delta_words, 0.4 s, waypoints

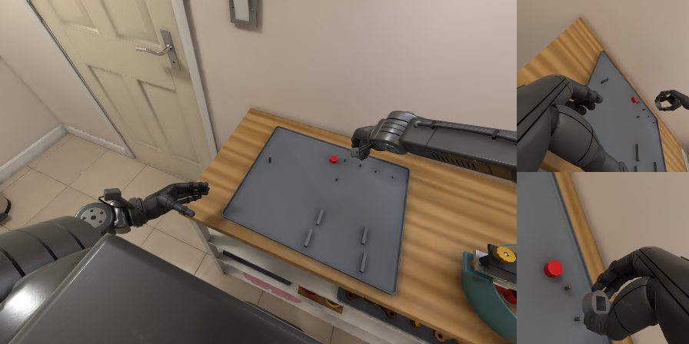R 293 499 431, 20 98 2, -10 0 99, 22, tips 13 23 104, 20 56 105, 5 58 105, -8 35 47, -18 34 43. L -140 464 260, 99 3 -12, -10 -36 -93, 81, tips 13 10 103, 18 -89 104, 3 -90 105, -11 -90 102, -24 -88 86. Base. Camera 590, 0 81 59, 100 0 0

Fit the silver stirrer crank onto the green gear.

R left 20 up 50 near 30 ccw 20 tipleft 1 close 14t502520493i498489497m499491497r499501499l500501499 L right 1 B500501500
